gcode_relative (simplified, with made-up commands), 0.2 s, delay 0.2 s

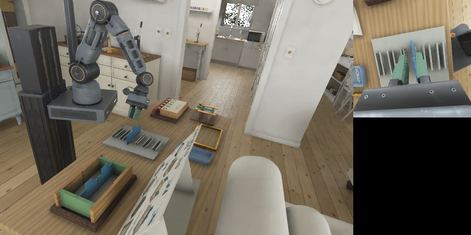R 343 -187 146, -20 -51 -84, -93 37 -1, 18. Base. Camera 482 -1069 615, 7 89 -46, 99 -2 11

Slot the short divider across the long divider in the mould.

G4 P0
